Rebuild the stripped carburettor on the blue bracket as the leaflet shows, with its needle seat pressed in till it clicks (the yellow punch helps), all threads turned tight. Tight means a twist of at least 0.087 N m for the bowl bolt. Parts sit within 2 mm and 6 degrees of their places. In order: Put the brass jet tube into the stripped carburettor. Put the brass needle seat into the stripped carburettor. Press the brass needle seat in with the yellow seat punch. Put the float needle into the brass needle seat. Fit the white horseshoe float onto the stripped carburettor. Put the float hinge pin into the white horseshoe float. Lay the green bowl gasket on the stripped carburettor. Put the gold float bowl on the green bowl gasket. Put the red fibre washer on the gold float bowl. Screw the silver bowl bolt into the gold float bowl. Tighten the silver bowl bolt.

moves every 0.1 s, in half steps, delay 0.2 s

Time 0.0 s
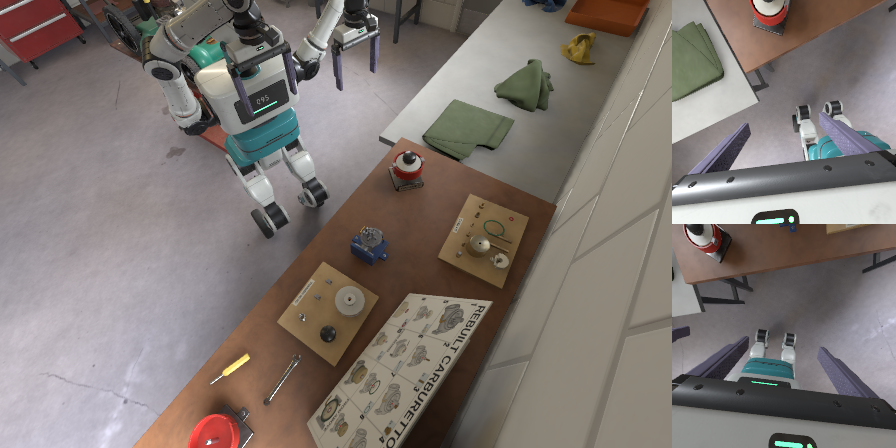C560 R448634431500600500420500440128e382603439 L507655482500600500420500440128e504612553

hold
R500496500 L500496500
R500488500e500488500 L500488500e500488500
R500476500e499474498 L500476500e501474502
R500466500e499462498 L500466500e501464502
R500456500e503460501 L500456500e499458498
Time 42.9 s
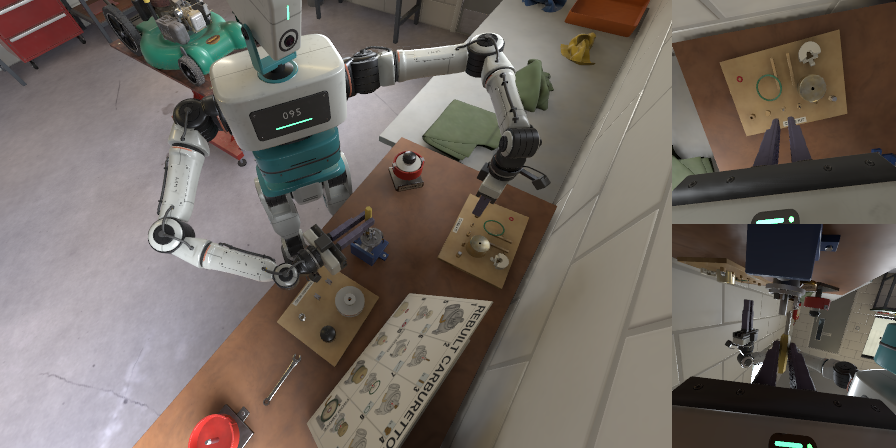C560 R514674359578500562438500578016e391656337 L594691373500600500440500420015e590620448

R500510500
R500508500
hold
R500504500
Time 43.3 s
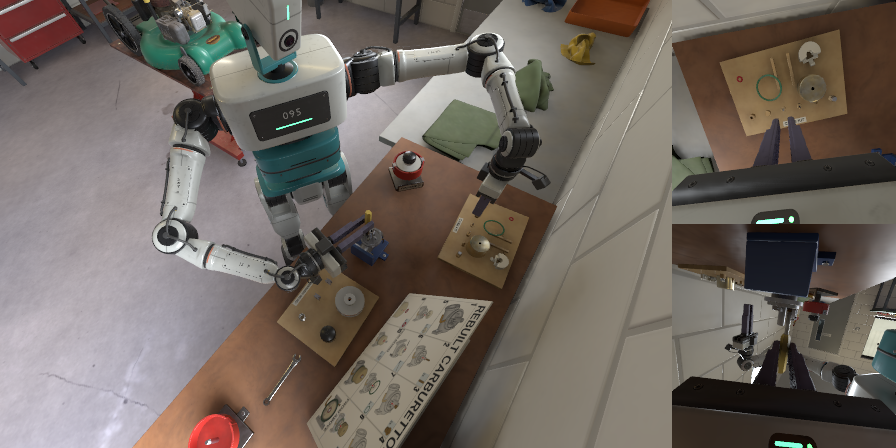C560 R514677359578500562438500578016e391658338 L594691373500600500440500420015e590620448

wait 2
R500510500
R500514500
R500518500
R500522500
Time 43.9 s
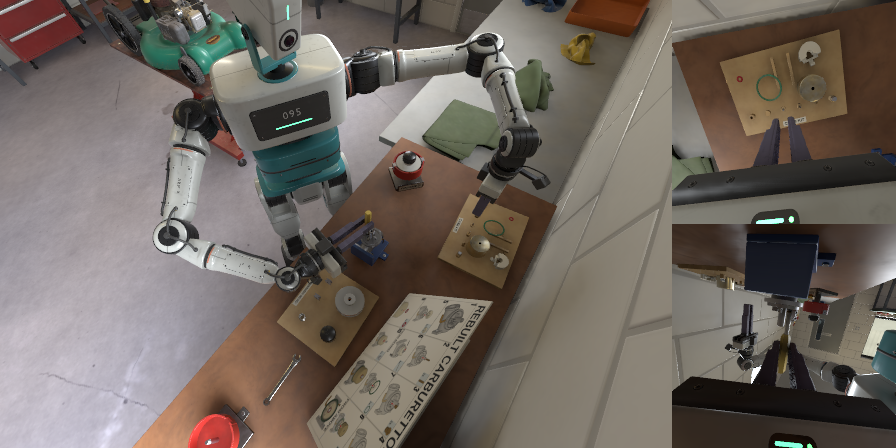C560 R514678359578500563437500578016e392658338 L594691373500600500440500420015e590620448

R501524502
hold
hold
R501508502
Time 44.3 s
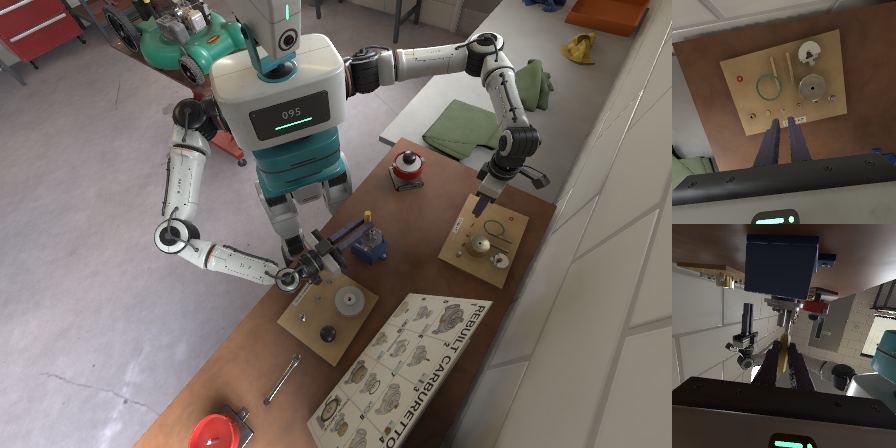C560 R513678359578498563437501578016e392659339 L594691373500600500440500420015e590620448

R501490502e496480493
R500466500e494472490
R498450497e490468490
R486466487498500504500e484472493
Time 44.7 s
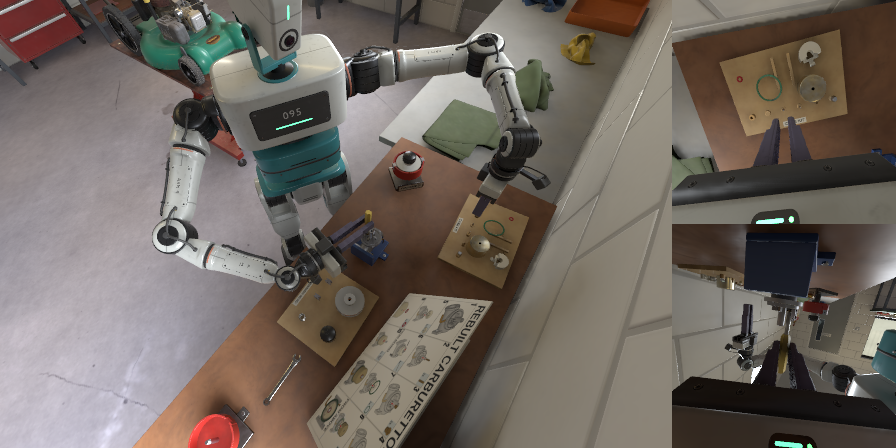C560 R514676359578500563437500578016e391658338 L594691373500600500440500420015e590619448

R471488473493500508500e478468494
R448504449488500516500e468454493
R427514429482500524500e459440493
R415518415476500530500e460432495
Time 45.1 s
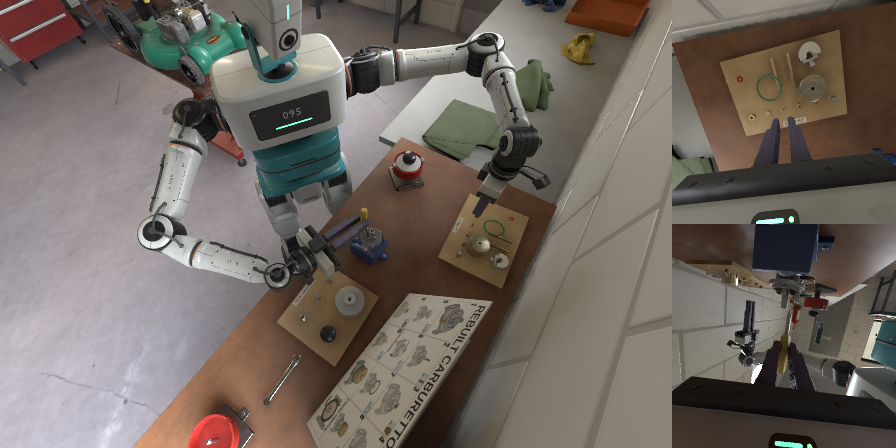C560 R509670355578506562438500578016e388651336 L594691373500600500440500420015e590619448

R410520411473498534500e465426499
R407522410472498536500
R406526408472500539500
R405528407470500540500
